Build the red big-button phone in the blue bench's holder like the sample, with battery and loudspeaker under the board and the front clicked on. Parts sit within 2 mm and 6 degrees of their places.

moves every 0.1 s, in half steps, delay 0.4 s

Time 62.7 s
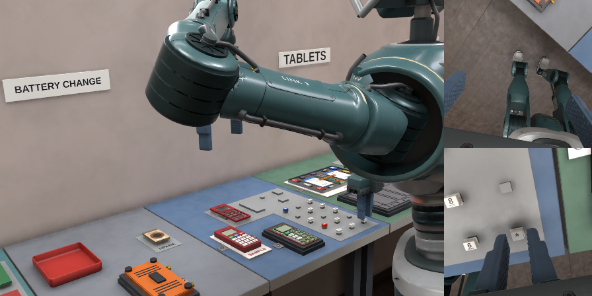C515 R595641563500600499579501561021e645534581 L495550450500600500545500589110e489514377

hold
hold
hold
R500496500
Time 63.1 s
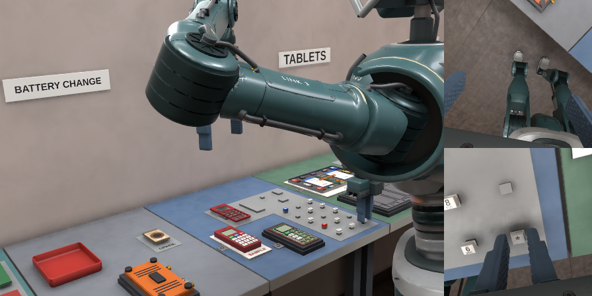C515 R595642563500600499579501561020e645535582 L495550450500600500545500589110e489514377

R500484500
R495472496e522492489
R471472479499500504500
R442478457499500507500
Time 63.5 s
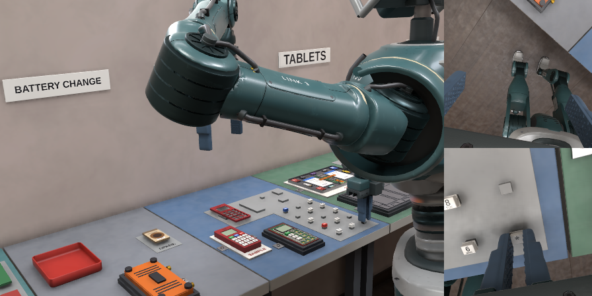C515 R595642563500600499579501561013e645534582 L495550450500600500545500589110e489514377

R424488445498500506500
R416496439498500509500
R413498436498500509500
R413498436498500509500
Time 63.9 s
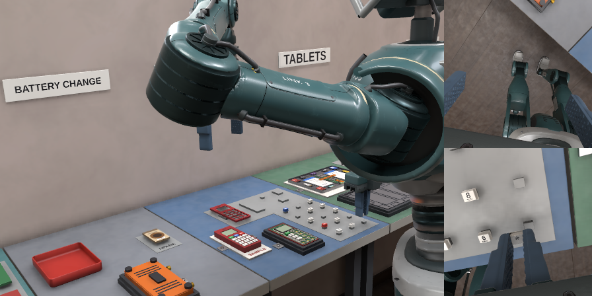C515 R588636558497600498579503561013e645536582 L495550450500600500545500590110e489514377

R413500436498500509500
R414500437498500509500
R421498442498500509500e402540502
R431498448499500507500
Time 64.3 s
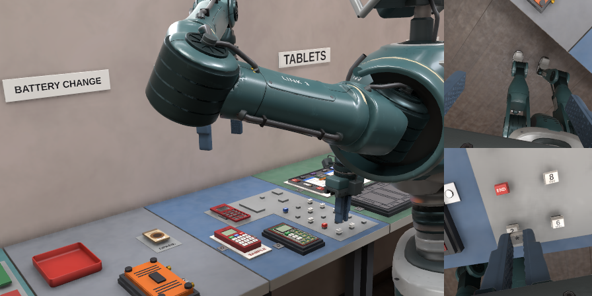C515 R570636545492600497579509561013e626547589 L495550450500600500545500590110e489514377

R443502459498500506500
R454504468498500506500
R471508479
R485510487
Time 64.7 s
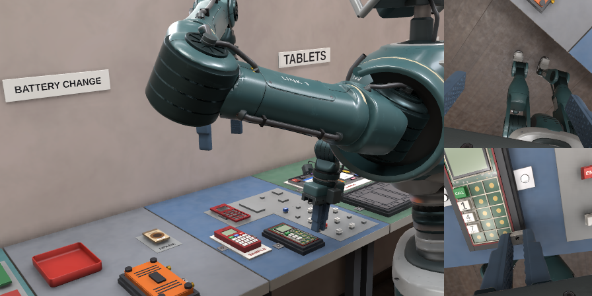C515 R552636532486599496578514561013e605557590 L495550450500600500545500589110e489514377

R494508495
hold
hold
hold
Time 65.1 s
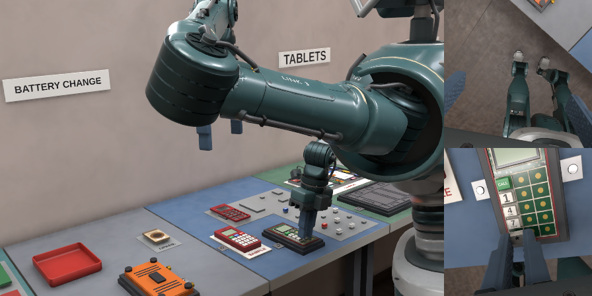C515 R545638527484599495578516560013e596561588 L495550450500600500545500589110e489514377

R502504501
R502508501
R503508500
R506504499
hold
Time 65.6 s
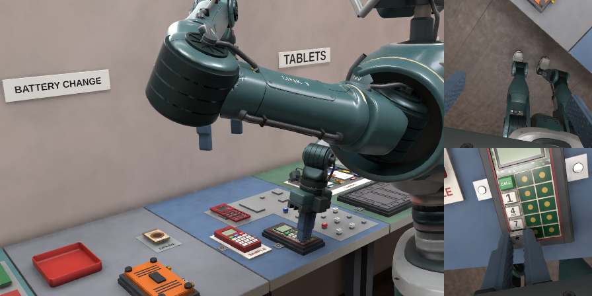C515 R545638527484599495578516560013e596562588 L495550450500600500545500589110e489514377

R503500500500500500510
R503500500500500500504
hold
hold
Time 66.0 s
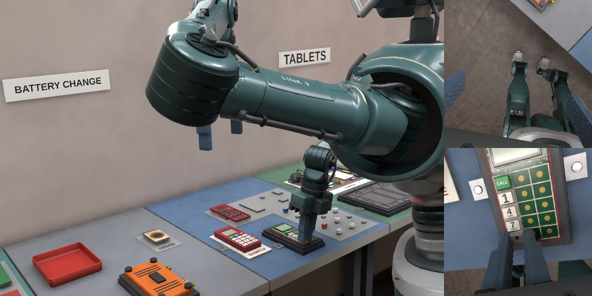C515 R546639527483598495578516560013e597562587 L495550450500600500545500590110e489514377

R498498499
R497492500
R497486503
R499488514501500498500
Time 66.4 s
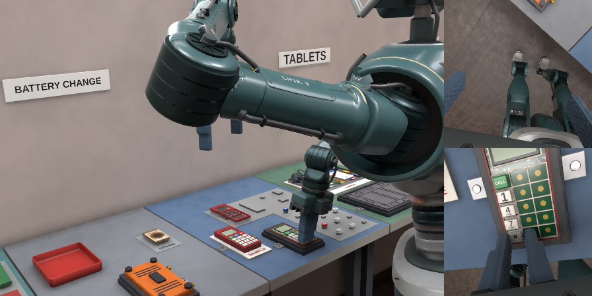C515 R546639526483598495578517560017e597562587 L495550450500600500545500590110e489514377

R497492532500500497504
R496496559501500496500
R494498583502500494500
R494500596501500493500
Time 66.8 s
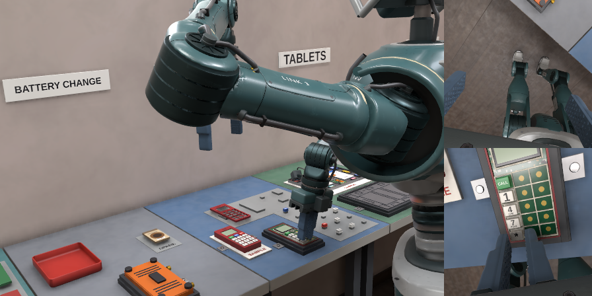C515 R546637527484598495578516561017e597561588 L495550450500600500545500590110e489514377

R493500600502500491500
R493500603502500491500
R493500603502500491500
R493500603502500491500
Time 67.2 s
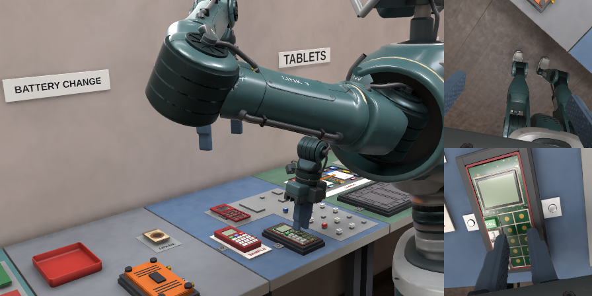C515 R545637544488599496579512561021e606554590 L495550450500600500545500589110e489514377

R493498600502500491500
R492498592501500493500
R495500581502500494500
R496508564e489496501
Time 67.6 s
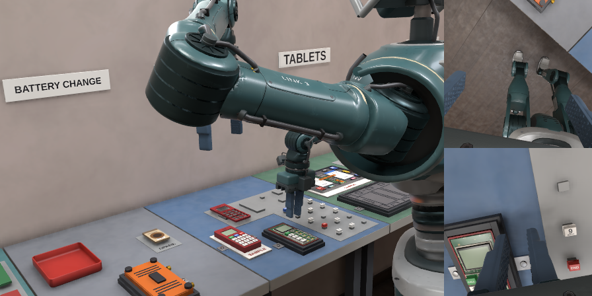C515 R543637567494600497579506561021e610550591 L495550450500600500545500589110e489514377

R496514546501500496500
R498518524
R499518507
R500512500
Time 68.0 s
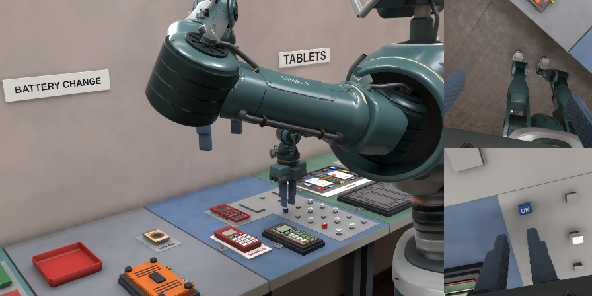C515 R542637585499600498580502561021e609549591 L495550450500600500545500589110e489514377

hold
R500502500
hold
hold
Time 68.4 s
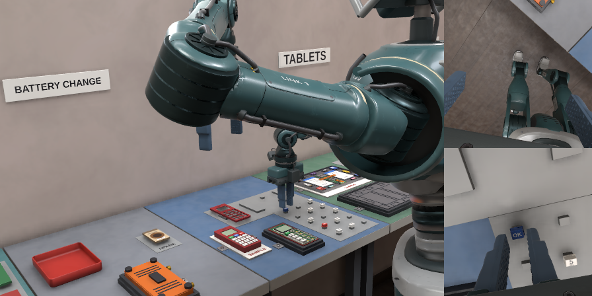C515 R541641588500600498580501561021e607550591 L495550450500600500545500590110e489514377

hold
R500506500
R500514500
R500512500
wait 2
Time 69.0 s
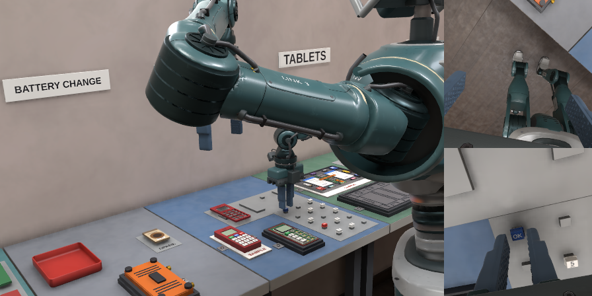C515 R541641588500600498580501561021e607550591 L495550450500600500545500589110e489514377

R500500500500500500489
hold
hold
hold
R500498500
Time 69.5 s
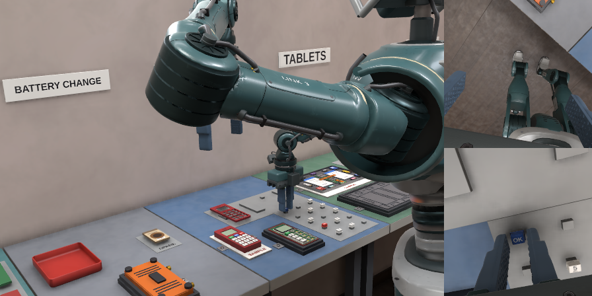C515 R541643588500600498580501561021e606551591 L495550450500600500545500589110e489514377

R500484500
R499470494
R500468466500500503500
R498472436499500507500
R499484413500500510500
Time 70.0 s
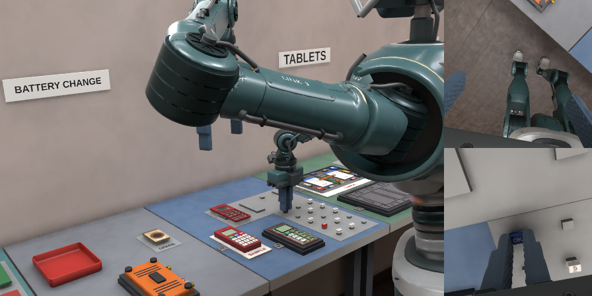C515 R541643588500600498579501561013e607550591 L495550450500600500545500589110e489514377

R496496401498500512500
R495502395497500510500
R497502397497500510500
R498500405498500509500e476512498
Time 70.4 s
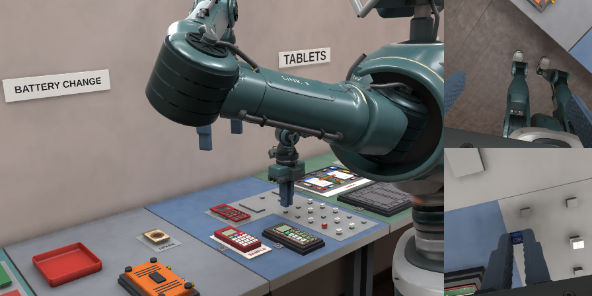C515 R541636579496600498579504561013e610549591 L495550450500600500545500590110e489514377

R497500415498500509500
R496502432496500507500
R499508448498500506500
R498510467
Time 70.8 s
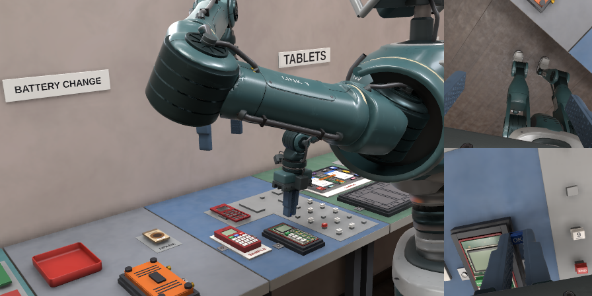C515 R540636556489599496579511560013e606552591 L495550450500600500545500590110e489514377

R500512482
hold
R500504500
hold
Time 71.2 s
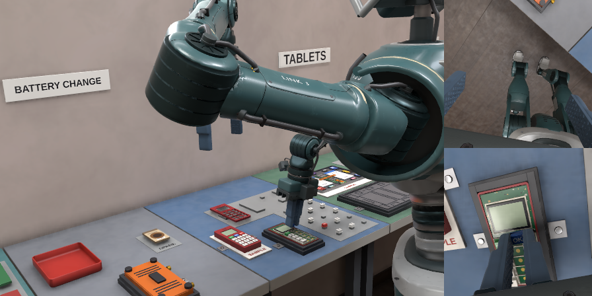C515 R540637542484599495578516560013e602556590 L495550450500600500545500589110e489514377

hold
R500500500
hold
hold
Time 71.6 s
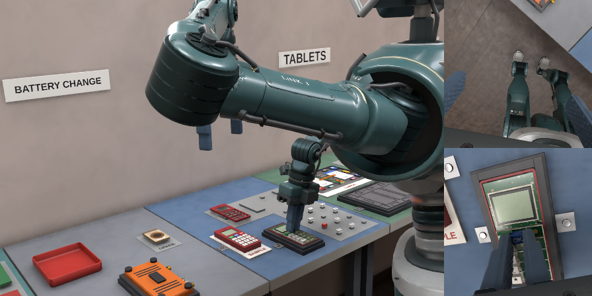C515 R540638541484599495578516560013e601556590 L495550450500600500545500589110e489514377

R500504500
R500506500
R503504500
R506502499
hold
R503502500500500500504
hold
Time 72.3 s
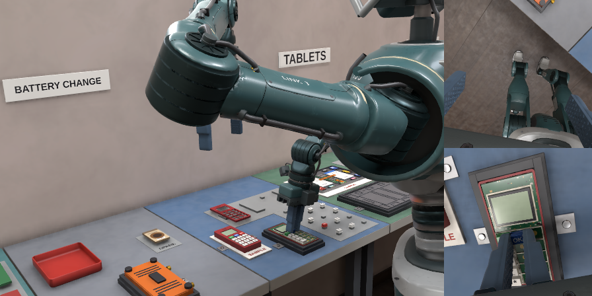C515 R540639541484599495578516560013e601557589 L495550450500600500545500590110e489514377

R500500500
hold
hold
R499492502
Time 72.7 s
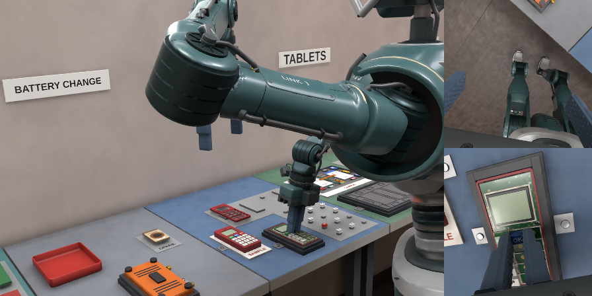C515 R541639541484599495578516560017e602557590 L495550450500600500545500590110e489514377

R502486501
R516488503500500497500
R535492505501500496504
R565496512502500491500
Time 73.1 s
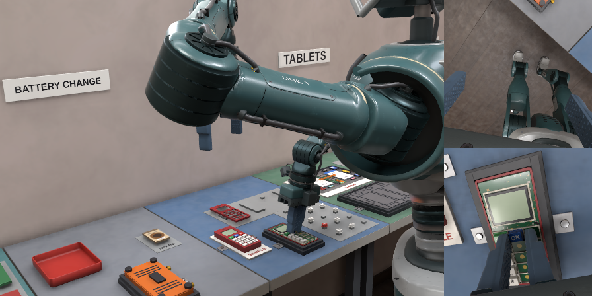C515 R540639541484599495578516560017e602557590 L495550450500600500545500589110e489514377

R593500517503500487500
R600502517504500485500
R594504518503500487500
R579506514502500488500
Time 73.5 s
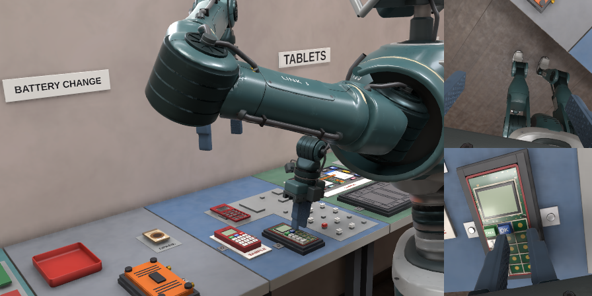C515 R548636542487599496579513561021e608554590 L495550450500600500545500589110e489514377

R559510510502500488500
R533516507
R512518502
R502512501501500498500
